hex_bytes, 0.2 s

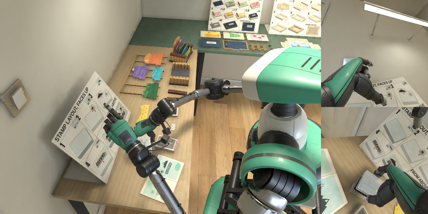R -79 823 613, 0 100 1, -98 0 -17, 56, tips 14 12 124, 24 82 125, 6 83 125, -10 43 56, -22 42 51. L -170 594 562, -50 26 82, 39 92 -4, 72, tips 15 12 123, 16 -106 123, 6 -43 74, -10 -40 66, -21 -39 60. Base. Camera 878, 0 70 72, 100 0 0

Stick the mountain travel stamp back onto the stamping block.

7F47FA7BF80580E80092680080080080080080080080080080080080080080080080080080080080080041D800800800800800800800800800800800800800800800800800800
